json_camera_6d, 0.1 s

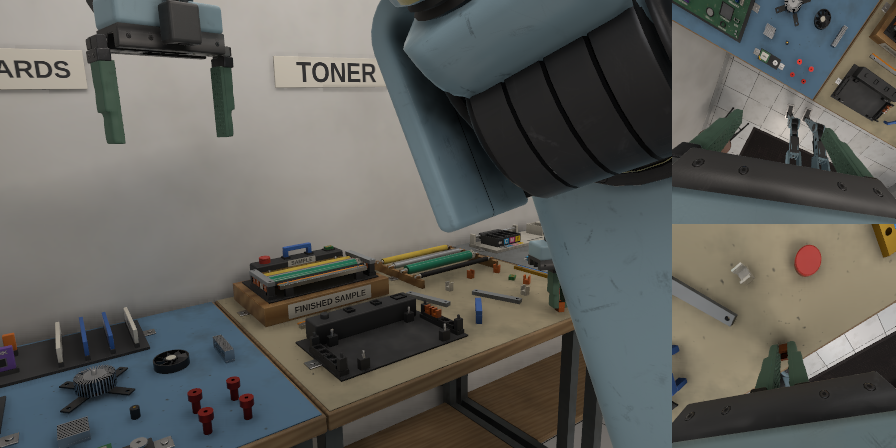R 440 151 941, 5 98 20, 99 -7 10, 11. L -166 -98 491, 5 98 21, 69 -18 70, 110. Base. Camera 384, -5 -98 -21
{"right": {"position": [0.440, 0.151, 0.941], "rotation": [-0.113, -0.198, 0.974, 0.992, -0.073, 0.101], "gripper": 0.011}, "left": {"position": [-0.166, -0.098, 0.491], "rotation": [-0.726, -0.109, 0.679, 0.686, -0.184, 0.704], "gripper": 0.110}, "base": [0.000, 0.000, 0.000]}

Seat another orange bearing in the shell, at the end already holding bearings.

{"right": {"position": [0.439, 0.144, 0.939], "rotation": [-0.114, -0.197, 0.974, 0.992, -0.073, 0.101], "gripper": 0.000}, "left": {"position": [-0.166, -0.098, 0.491], "rotation": [-0.726, -0.109, 0.679, 0.686, -0.184, 0.704], "gripper": 0.110}, "base": [0.000, 0.000, 0.000]}
